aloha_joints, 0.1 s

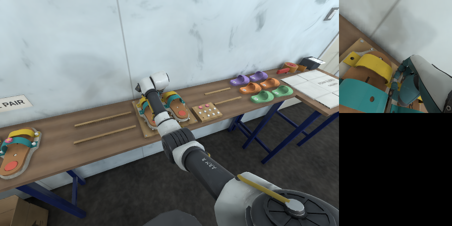R joints 56 5 53 -8 -68 5, 707 -326 43, -2 -14 -99, 98 -18 0, 3, tips 17 31 107, 19 54 108, 6 45 65, -10 42 58, -22 41 52. Torso joints 272. Base. Head -30 40. Camera 114 -45 583, 60 -38 -71, -49 -87 5
[0.979, 0.093, 0.932, -0.145, -1.181, 0.088, 0.03, 0.017, 0.031, 0.107, 0.019, 0.054, 0.108, 0.006, 0.045, 0.065, -0.010, 0.042, 0.058, -0.022, 0.041, 0.052, 0.272, 0.000, 0.000, 0.000, -0.518, 0.698]

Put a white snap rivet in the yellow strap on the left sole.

[0.984, 0.091, 0.916, -0.148, -1.170, 0.090, 0.00, 0.017, 0.033, 0.105, 0.020, 0.049, 0.105, 0.006, 0.045, 0.066, -0.010, 0.042, 0.058, -0.022, 0.041, 0.052, 0.272, 0.000, 0.000, 0.000, -0.515, 0.699]
